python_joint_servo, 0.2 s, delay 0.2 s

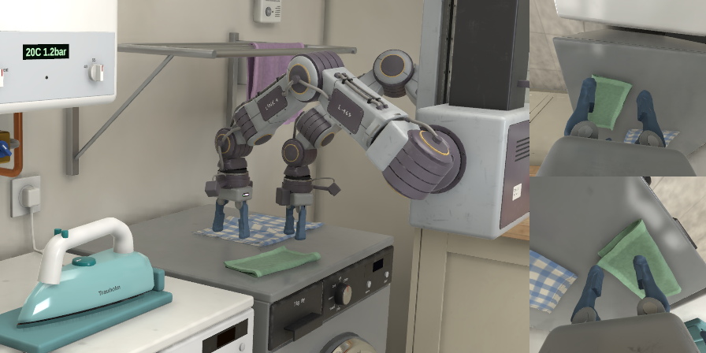R joints 121 3 30 86 32 -35 -60, 445 -120 912, -1 3 -100, -82 58 2, 43. L joints 125 -11 15 74 9 -51 -89, 480 90 951, 0 0 -100, 98 -17 0, 58. Torso joints 642. Base. Camera -472 1567 1383, 50 -85 -18, -86 -52 4
right.servo_j([2.119, 0.056, 0.530, 1.498, 0.553, -0.619, -1.046])
right.gripper.move(0.043)
left.servo_j([2.189, -0.198, 0.263, 1.289, 0.162, -0.883, -1.559])
left.gripper.move(0.058)
torso.move(0.642)
base.move(0.000, 0.000, 0.000)

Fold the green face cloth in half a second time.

right.servo_j([2.051, 0.235, 0.722, 1.534, 0.754, -0.504, -0.330])
right.gripper.move(0.050)
left.servo_j([2.258, -0.132, 0.218, 1.351, 0.138, -0.900, -1.613])
left.gripper.move(0.066)
